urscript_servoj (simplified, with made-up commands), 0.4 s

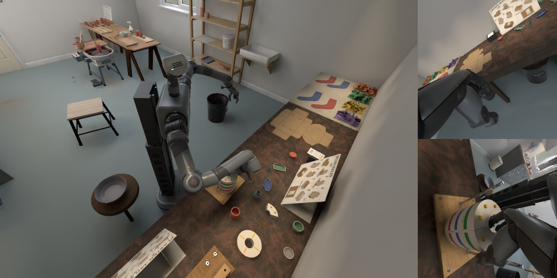R joints 20 68 -28 112 105 -97 -140, 425 -271 888, 20 35 -91, -97 18 -14, 35, tips 16 10 124, 26 79 125, 6 44 67, -13 41 60. L joints 13 94 -32 86 126 -39 -47, 518 539 907, 3 -4 -100, -90 44 -5, 31, tips 16 -14 123, 26 -78 125, 6 -44 75, -13 -40 66. Torso joints 682. Base. Camera 208 -891 1859, 4 69 -72, 100 -2 4
right: servoj([0.3558, 1.1953, -0.4825, 1.9495, 1.8251, -1.7001, -2.4412])
right: rq_move(162)
right: set_thumb([0.016, 0.010, 0.124])
right: set_index([0.026, 0.079, 0.125])
right: set_middle([0.006, 0.044, 0.067])
right: set_ring([-0.013, 0.041, 0.060])
left: servoj([0.2280, 1.6356, -0.5634, 1.5001, 2.2069, -0.6837, -0.8248])
left: rq_move(173)
left: set_thumb([0.016, -0.014, 0.123])
left: set_index([0.026, -0.078, 0.125])
left: set_middle([0.006, -0.044, 0.075])
left: set_ring([-0.013, -0.040, 0.066])
set_torso([0.682])
set_base([0.000, 0.000, 0.0000])

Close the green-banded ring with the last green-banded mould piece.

right: servoj([0.3604, 1.2079, -0.4658, 1.9626, 1.8459, -1.7107, -2.4281])
right: rq_move(161)
right: set_index([0.027, 0.082, 0.125])
right: set_middle([0.006, 0.044, 0.074])
right: set_ring([-0.013, 0.040, 0.065])
left: servoj([0.2273, 1.6361, -0.5630, 1.5001, 2.2078, -0.6835, -0.8255])
left: set_thumb([0.016, -0.013, 0.123])
left: set_index([0.026, -0.079, 0.125])
left: set_middle([0.006, -0.044, 0.074])
set_base([0.000, 0.000, 0.0001])
